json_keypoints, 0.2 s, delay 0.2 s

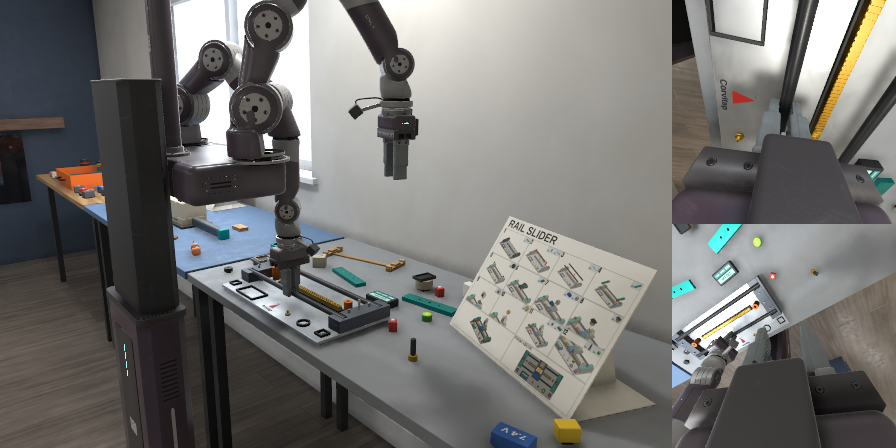R 302 -353 390, 0 0 -100, -35 -94 0, 39. L 224 -40 43, 0 0 -100, 100 0 0, 14. Base. Camera -502 -1185 567, 59 77 -24, 79 -61 -1
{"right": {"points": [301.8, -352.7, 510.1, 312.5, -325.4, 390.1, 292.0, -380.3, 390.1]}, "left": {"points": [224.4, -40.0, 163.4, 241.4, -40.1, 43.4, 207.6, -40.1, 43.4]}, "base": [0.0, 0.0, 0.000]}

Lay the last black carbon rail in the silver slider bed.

{"right": {"points": [302.0, -352.9, 509.9, 312.7, -325.6, 389.9, 292.2, -380.5, 389.9]}, "left": {"points": [224.3, -40.2, 162.8, 249.8, -40.9, 43.0, 200.4, -41.1, 42.6]}, "base": [-0.2, 0.1, 0.000]}
